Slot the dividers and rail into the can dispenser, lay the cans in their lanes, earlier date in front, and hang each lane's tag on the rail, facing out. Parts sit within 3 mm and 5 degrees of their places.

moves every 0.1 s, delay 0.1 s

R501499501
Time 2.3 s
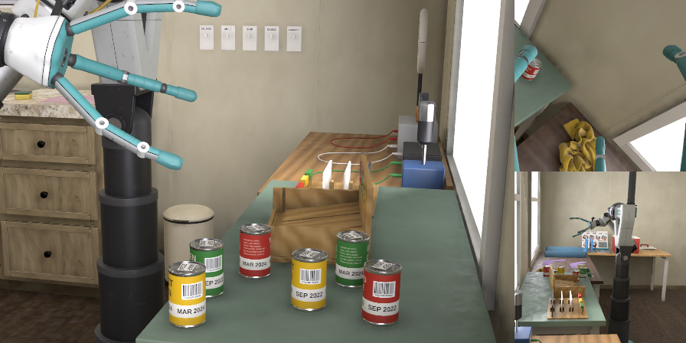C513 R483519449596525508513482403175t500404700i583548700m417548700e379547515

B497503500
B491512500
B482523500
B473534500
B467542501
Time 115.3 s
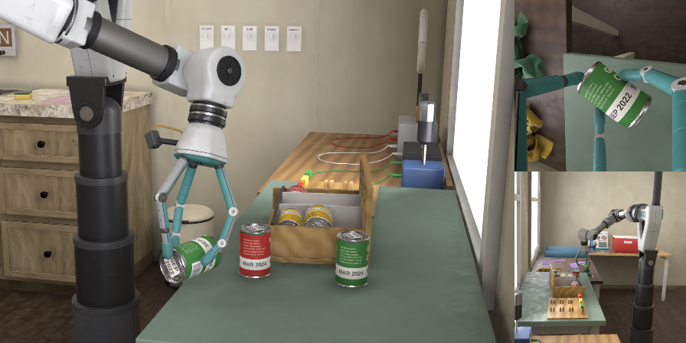C513 R474586505485594468562534570054t500471698i530517699m469517699e406483499

R516479526503522491500i476490494m524491494
R517481527504522492500
R517484528504522492500
R518485528504522493500t500510498i476491494
R518487529504522493500e513499500
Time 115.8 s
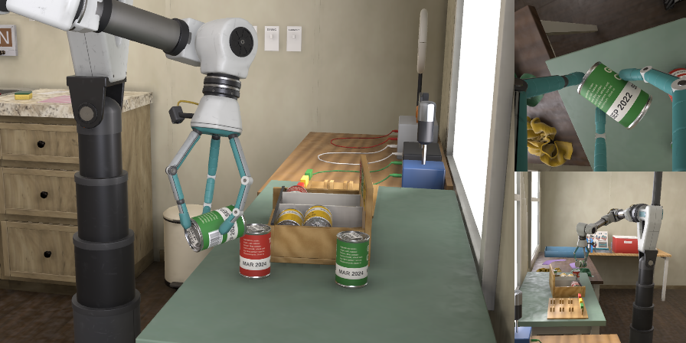C513 R482578517489597478586521547054t500471698i531517699m470518699e409483499

R519487529504522493500
R519488529504522493500i475492494m525491494
R518489529505522494500
R518490529505522494500
R519491529505523495500t500509498i476492494m524492494
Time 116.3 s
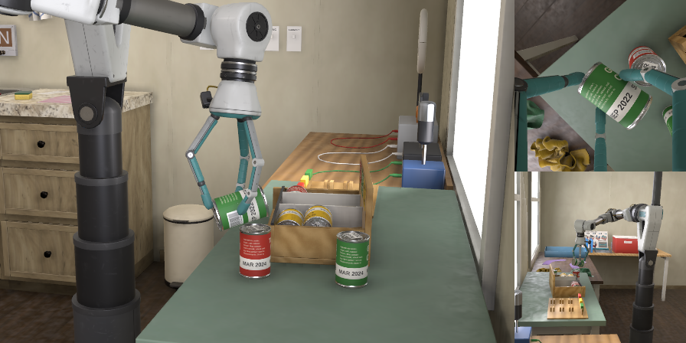C513 R490574530492599487598510516054t500472698i530518699m469518699e415484499

R519492530505523495500
R519492530506523496500
R519493530506522496500
R519493529506522497500t500508498i475492493m525492493
R519493530506522497500
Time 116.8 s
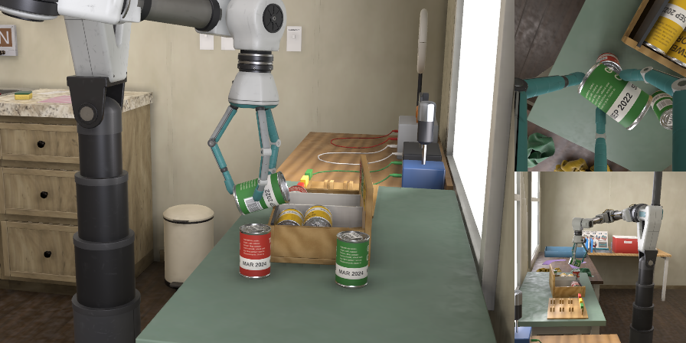C513 R499571543496600498598503482054t500472698i530518699m469518699e423486500

R519494529506523497500
R518494530506523498500t500507499i475493494m524493494
R518494530506523498500e516501504
R519494530506522499500
R519495529507522499500m525493494
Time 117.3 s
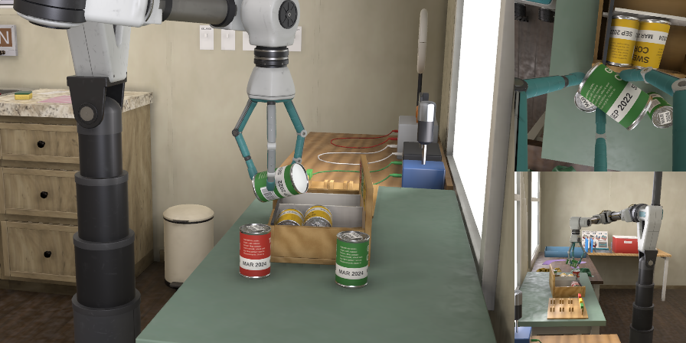C513 R508569557500600507586503449054t500472698i530519699m469519699e431488502

R519496530507522499500
R518496530507523500500t500506499
R519496530507523500500m525494494
R519497530508522501500
R519498530508522501500
